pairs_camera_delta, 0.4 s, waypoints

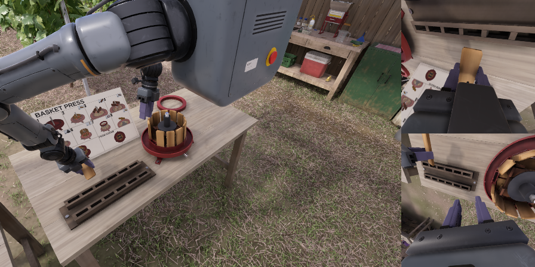R -244 -82 920, -21 91 35, 34 -26 90, 34. L -500 152 904, 8 48 88, -80 56 -23, 39. Base. Camera 1610, 8 -77 -63

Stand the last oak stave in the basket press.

R: position x=+0 y=+1 z=+1 rotation rx=+0.1 ry=-0.1 rz=+0.0 | L: position x=+96 y=-53 z=+21 rotation rx=+21.0 ry=+14.5 rz=+18.6 grip=-10 | base forward=+0 left=+0 turn_left=+0.0
